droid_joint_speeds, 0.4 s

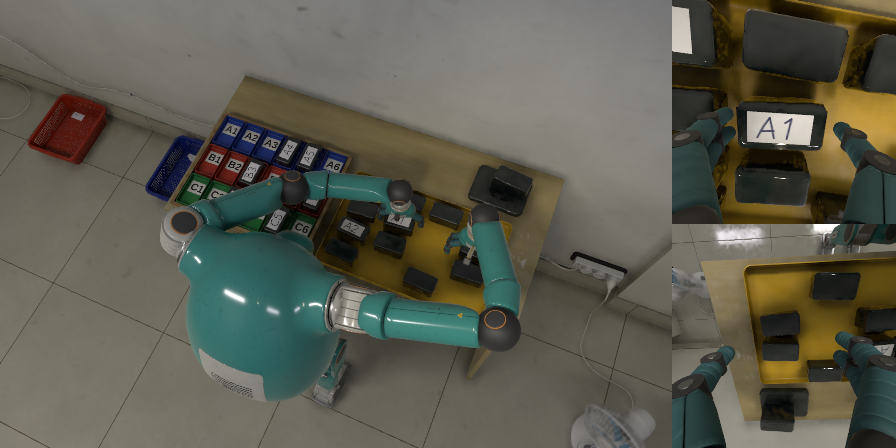R joints 34 110 -29 117 104 -75 -63, 349 -443 213, 1 -1 -100, 0 100 -1, 111, tips 0 -65 145, 12 64 146, -12 64 146. L joints 90 -10 -70 45 -117 82 -12, 448 -204 58, 12 0 -99, 8 -100 1, 111, tips 0 65 145, 12 -63 147, -12 -63 147. Torso joints 467. Base. Camera -327 -438 1753, 36 22 -90, 40 -91 -6

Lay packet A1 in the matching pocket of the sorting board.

[0.00, 0.00, 0.00, 0.00, 0.00, 0.00, 0.00, 0.12, 0.000, 0.000, 0.000, 0.000, 0.000, 0.000, 0.000, 0.000, 0.000, -0.02, -0.02, -0.02, -0.05, -0.01, -0.04, -0.02, 0.12, 0.000, 0.000, 0.000, 0.000, 0.000, 0.000, 0.000, 0.000, 0.000, 0.000, 0.000, 0.000, 0.000]
